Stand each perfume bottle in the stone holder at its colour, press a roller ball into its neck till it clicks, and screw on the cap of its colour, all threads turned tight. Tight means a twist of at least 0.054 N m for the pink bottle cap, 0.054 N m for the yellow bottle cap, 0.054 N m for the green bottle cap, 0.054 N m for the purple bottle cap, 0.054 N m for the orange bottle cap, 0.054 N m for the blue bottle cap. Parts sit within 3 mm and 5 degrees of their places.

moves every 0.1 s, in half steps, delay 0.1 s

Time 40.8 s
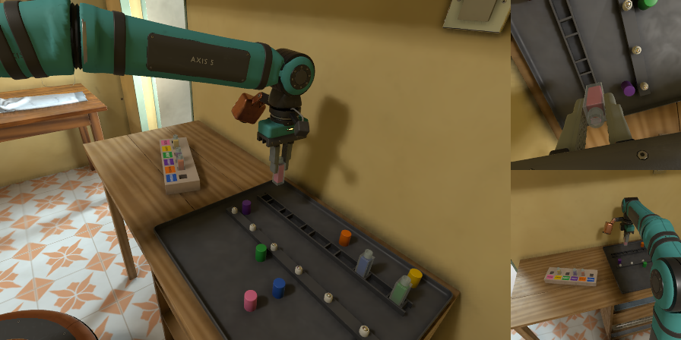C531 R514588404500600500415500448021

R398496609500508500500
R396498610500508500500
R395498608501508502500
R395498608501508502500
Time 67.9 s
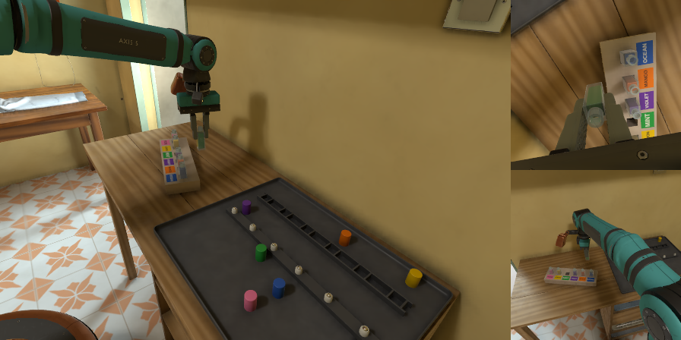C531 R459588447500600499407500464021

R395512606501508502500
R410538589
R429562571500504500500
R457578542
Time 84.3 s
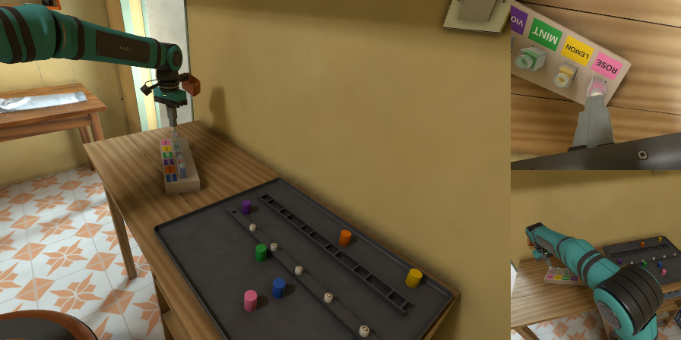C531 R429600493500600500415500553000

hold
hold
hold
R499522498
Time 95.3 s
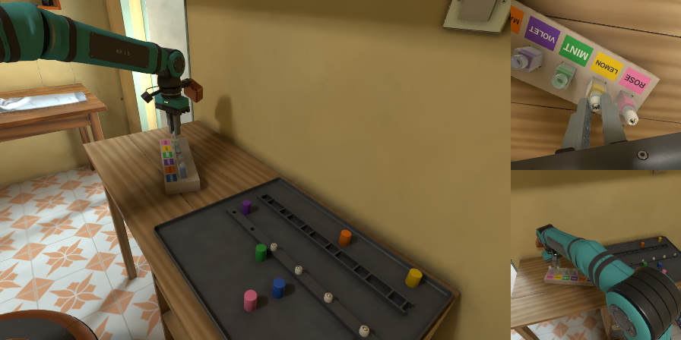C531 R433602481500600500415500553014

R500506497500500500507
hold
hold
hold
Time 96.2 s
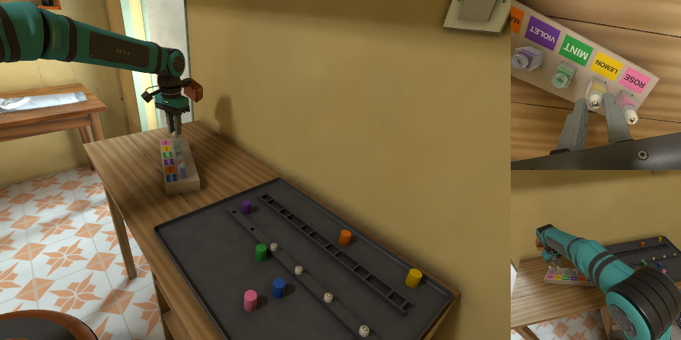C531 R433600481500600500415500553021

R500486497
hold
hold
R500496497500500500479
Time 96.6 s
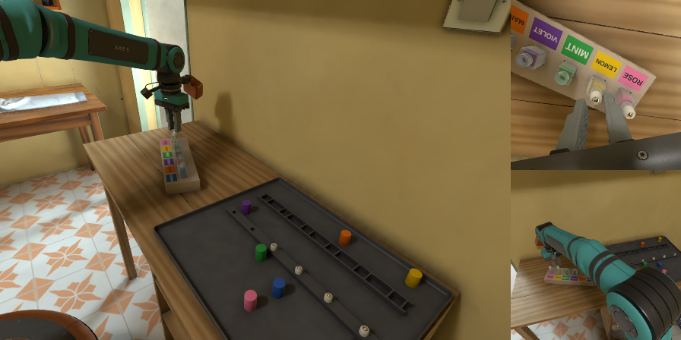C531 R433598481500600500415500553021

hold
hold
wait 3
R499508498
R499520498
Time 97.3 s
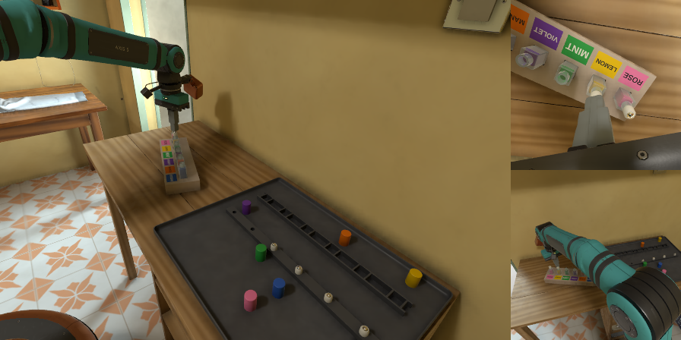C531 R433598481500600500415500553000

R500532497
R500540497
R500542497
R500544497
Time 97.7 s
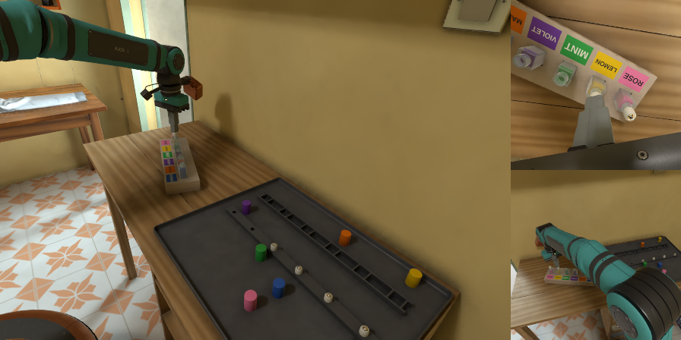C531 R433600481500600501415500553000

hold
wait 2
R500522497
R500494497
R501456494
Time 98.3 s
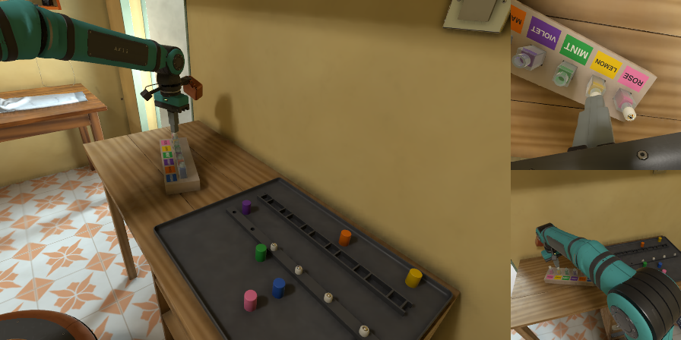C531 R433600481500600501415500553000

R507420487
R526414453
R550440416
R573476390
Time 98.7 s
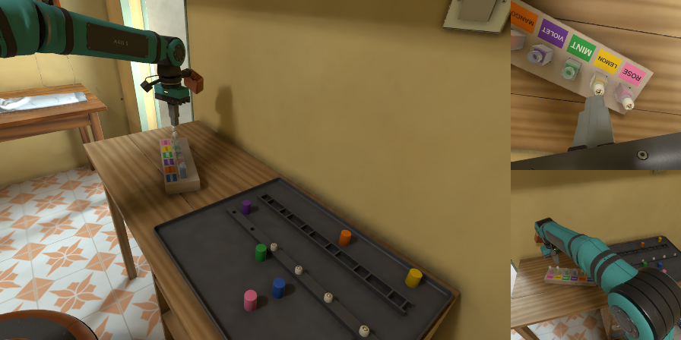C531 R435591479500600500415500553000

R583490376500500500531
R584496375
R584496375
R583498374
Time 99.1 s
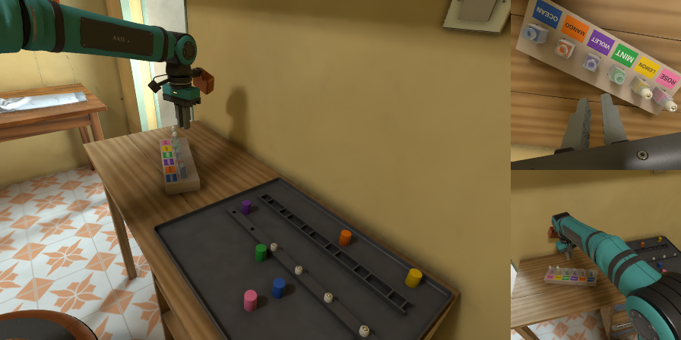C531 R447588462500600500415500553025

R583498374
R583498374
R584498375
R584496375
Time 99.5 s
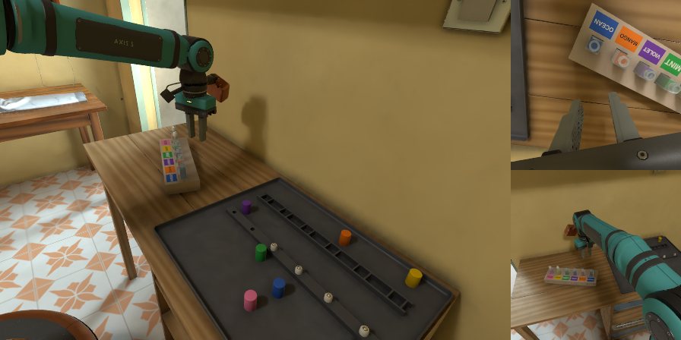C531 R461589442500600500415499553031

R584498375
R584498375
R584498375
R583500374
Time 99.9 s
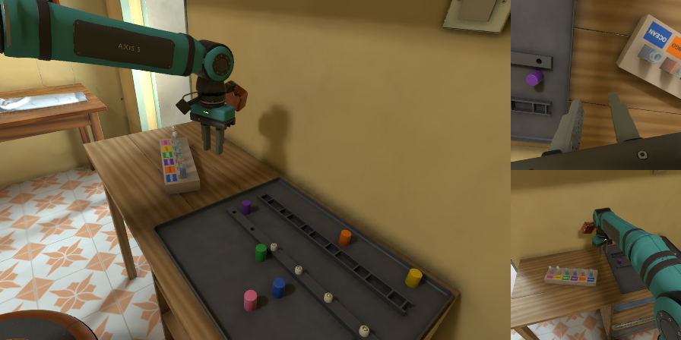C531 R475589422500600500415499553031

R583502374
R584506375
R583510376
R583518376
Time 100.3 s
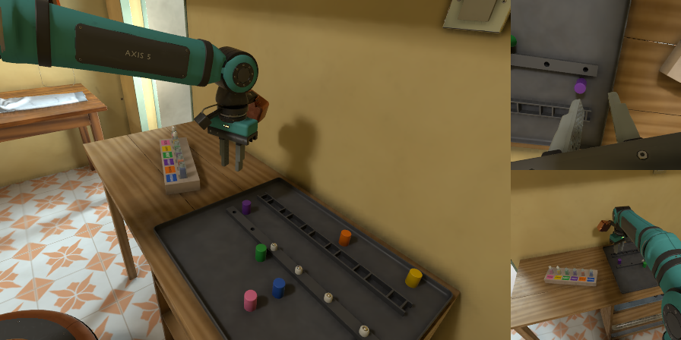C531 R488589402500600500415499553031

R581526378
R579538382
R577552389
R567572402
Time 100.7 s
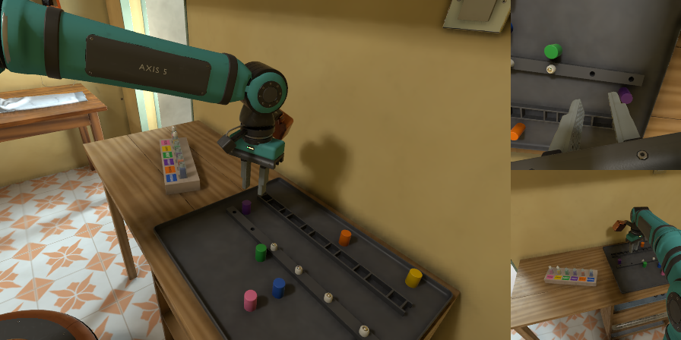C531 R502593383500600500415499553031

R554588420
R534590447
R519580469
R507552487
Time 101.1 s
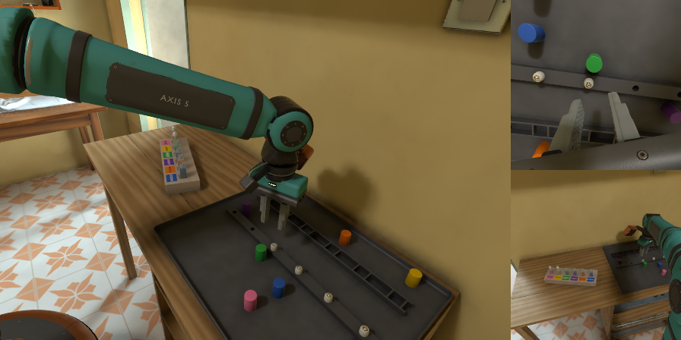C531 R512606369499600500415499553031

R501528494
hold
R497500500
hold
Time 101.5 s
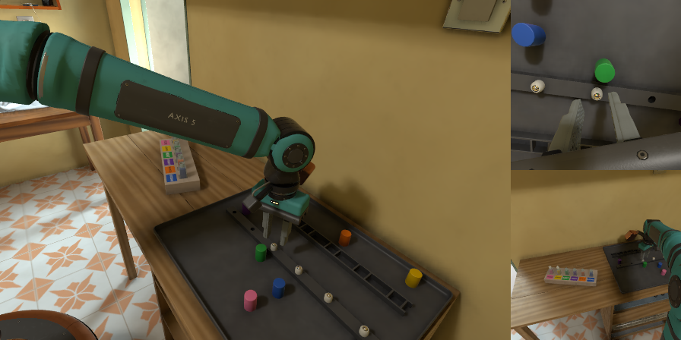C531 R513613367500600500415500553031

hold
hold
hold
R495496504
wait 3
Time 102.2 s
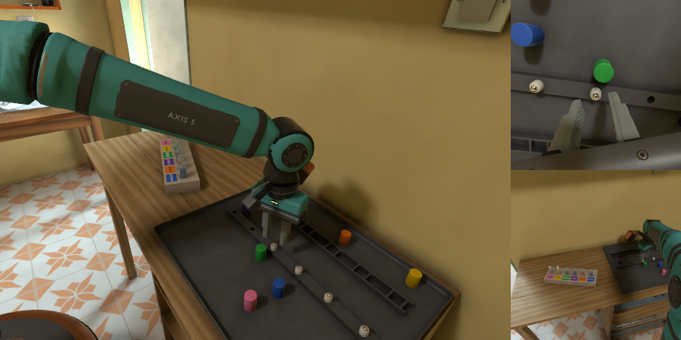C531 R513613368500600500415500553031

hold
R497516500
R497534500
R497542500
R498536501
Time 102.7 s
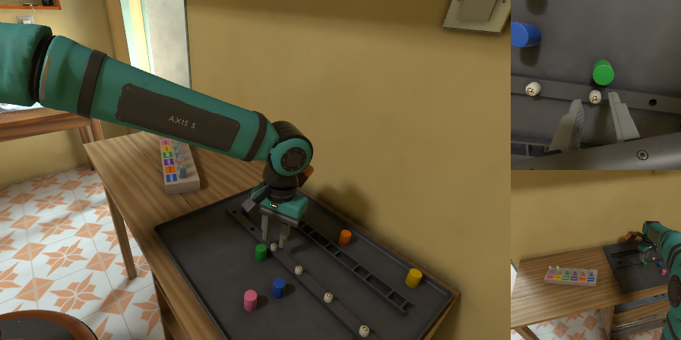C531 R512616368500600500415500553031

R498520501
hold
hold
R497498500500500500479
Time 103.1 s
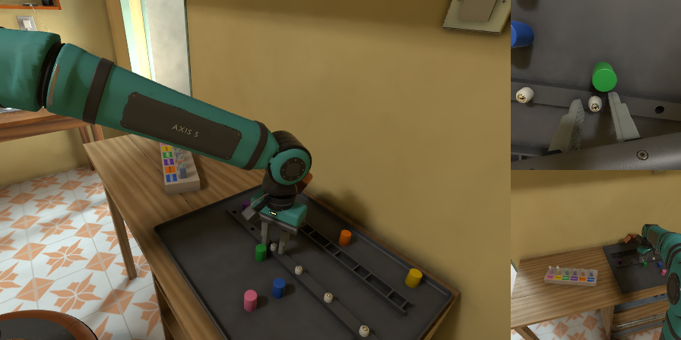C531 R513620368500600500415500553031

hold
hold
R497498500500500500494
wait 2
R497474500502500499504
R497446503
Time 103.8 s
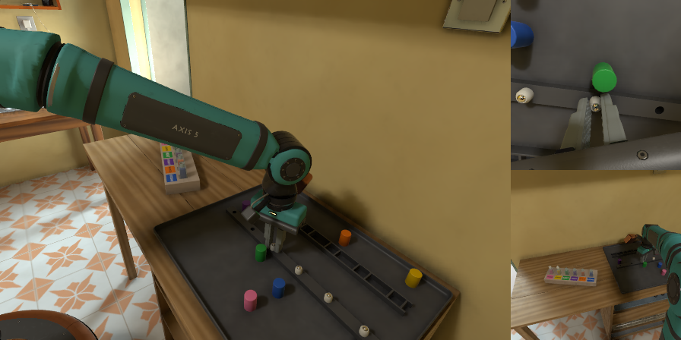C531 R512620368500600500415500553014

R489412514
R476394530
R456394557
R441404579
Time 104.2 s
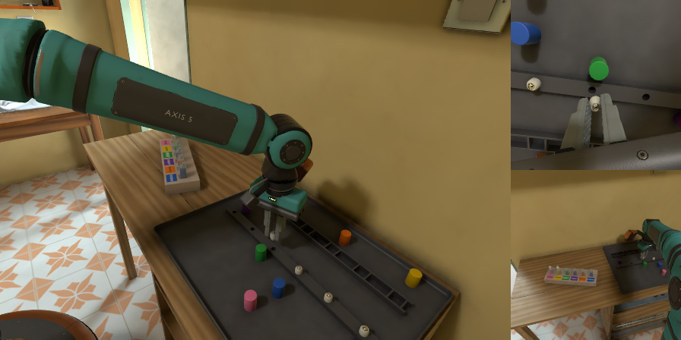C531 R511610370500600501415500553014

R424426600
R417444611
R411460616
R409470620
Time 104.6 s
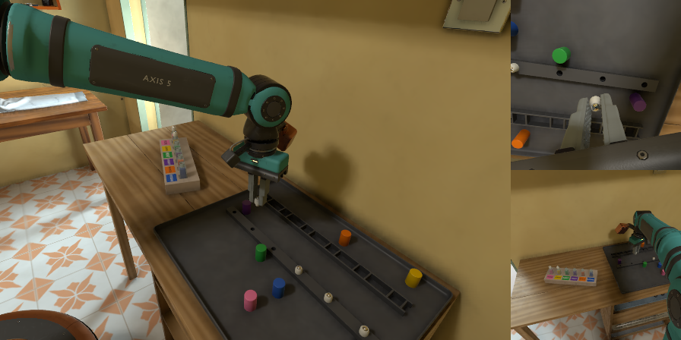C531 R501597384500600500415500553014

R408478621
R409486623
R408492621
R408496621
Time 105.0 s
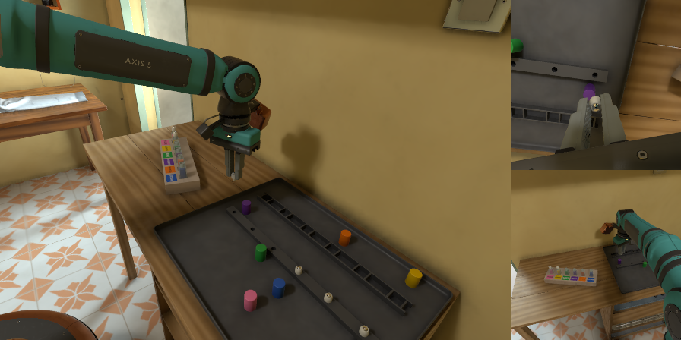C531 R487593403501600500415501553014

R408498621
R408498621
R409498623
R408498621
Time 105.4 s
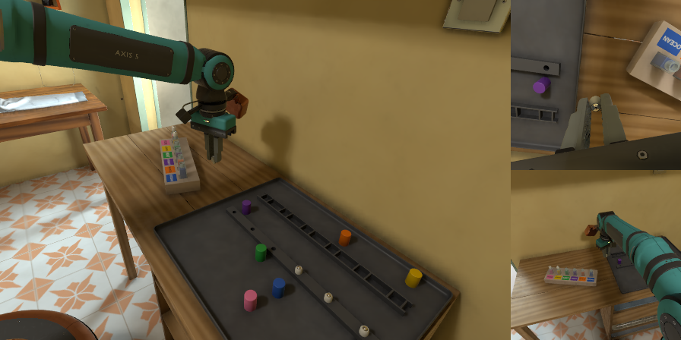C531 R472592422501600500415501553014

R408500621
R408500621
R409498623
R409498623
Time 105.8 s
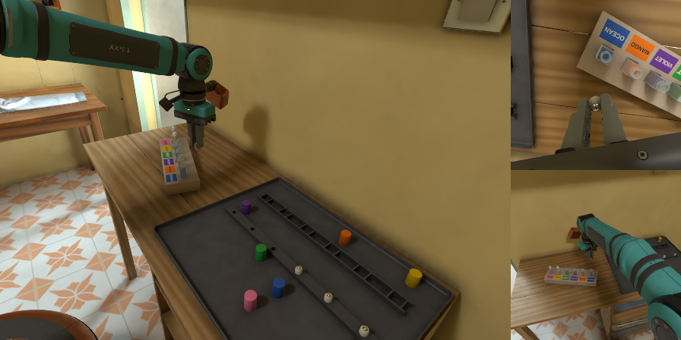C531 R457592442501600500415501553014

R411500619
R416502612
R432512591
R452522565
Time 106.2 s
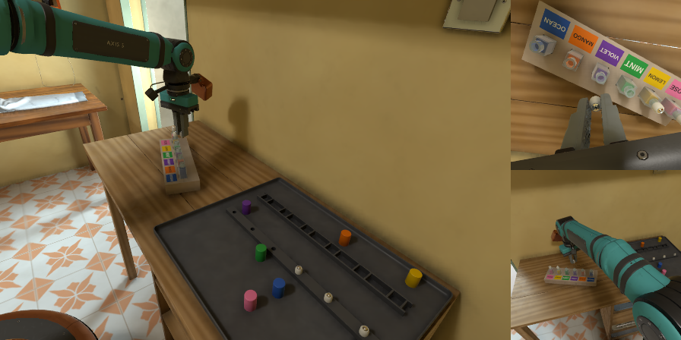C531 R443592461501600500415501553014

R472520535
hold
R495504504500502500500
hold
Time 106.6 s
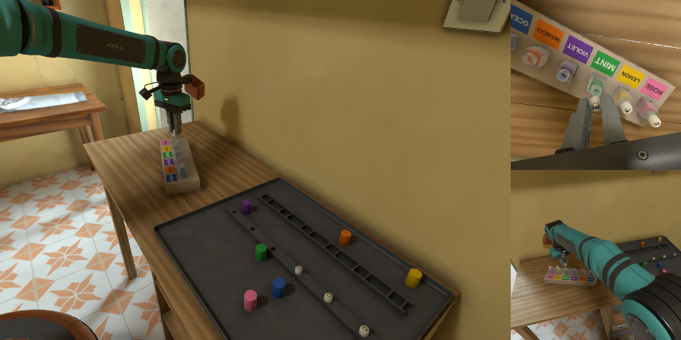C531 R437596469500600500415500553014

hold
hold
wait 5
R500510497
R500522497
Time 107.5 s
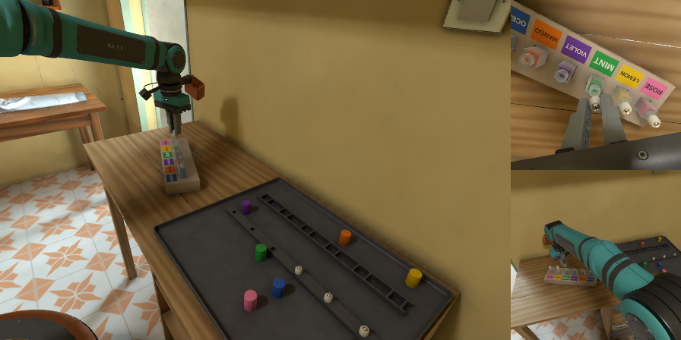C531 R437596470500600500416500554014

R500528497
R500522497
R500516497
R500512497
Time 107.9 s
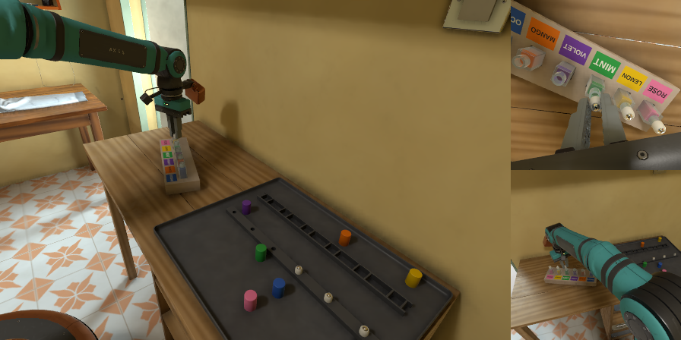C531 R437600470500600500416500554014

hold
hold
hold
hold
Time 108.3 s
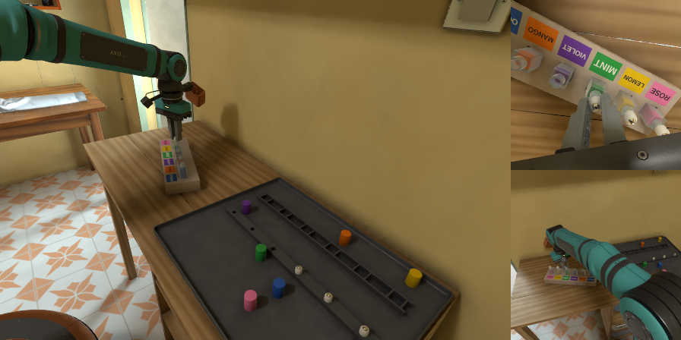C531 R437602469500600500416500554014

hold
hold
R502496496
hold
hold
R500498497
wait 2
R500502497
R500504497500500500510
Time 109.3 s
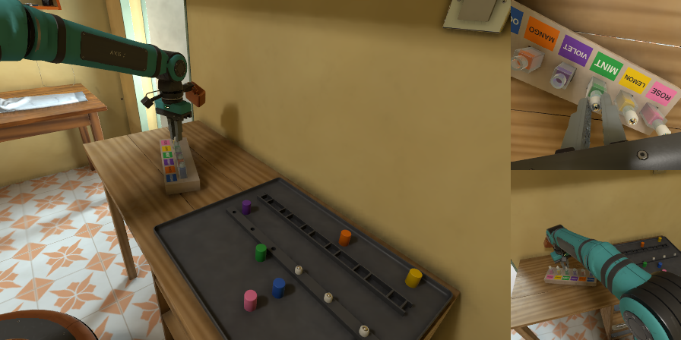C531 R437602469500600500416500554014

R499504498500500500507
R499502498
hold
hold
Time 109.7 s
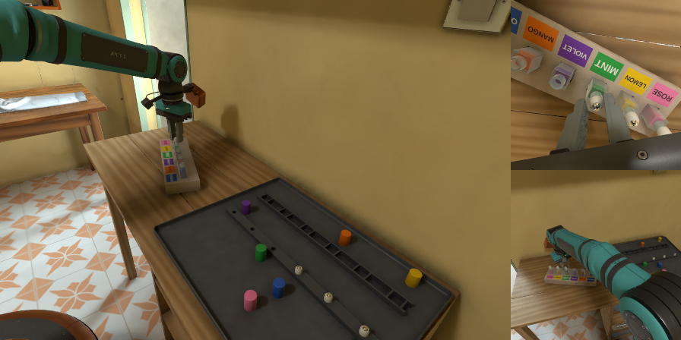C531 R437603469500600500416500554021

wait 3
R500484497
R499472496
R499468496
R500474497
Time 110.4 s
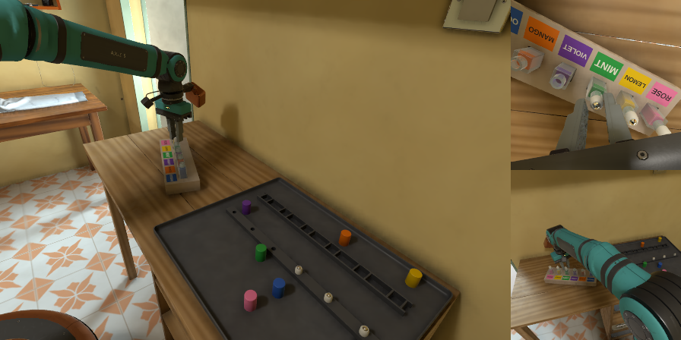C531 R437601469500600500416500554021

hold
hold
hold
R499498498500500500479
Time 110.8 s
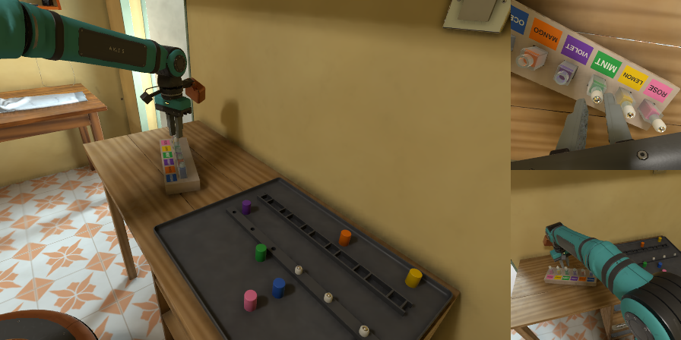C531 R437598469500600500416500554021

hold
hold
hold
hold
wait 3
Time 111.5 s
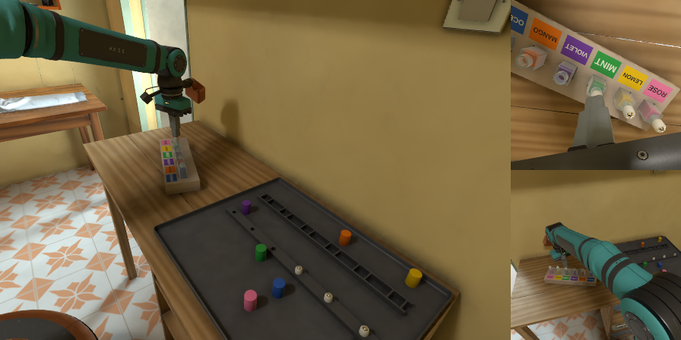C531 R437598469500600500416500554000

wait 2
R499508496
R499520496
R500532497
R500540497
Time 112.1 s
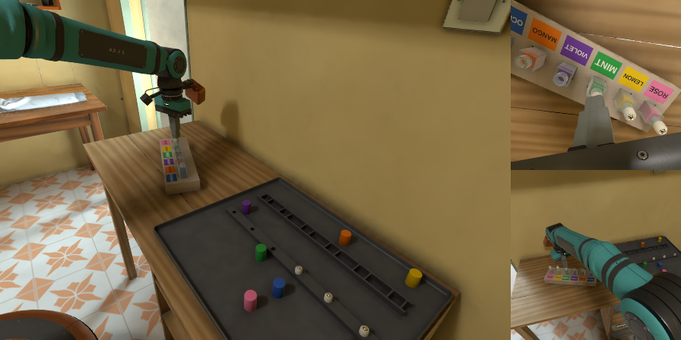C531 R437600469500600500416500554000

R500542500
R500544500
hold
hold
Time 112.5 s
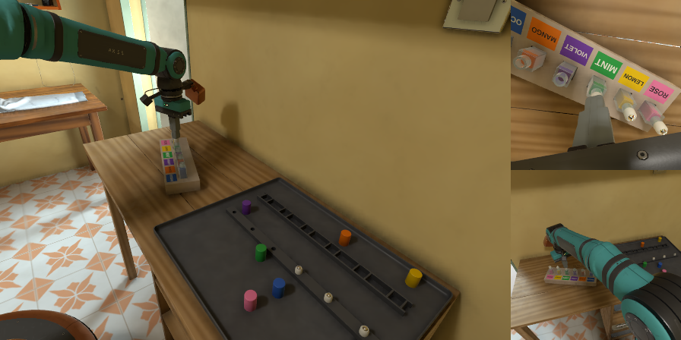C531 R437600469501600501416500554000

hold
R499520498
R499494498
R500456497
R504420489
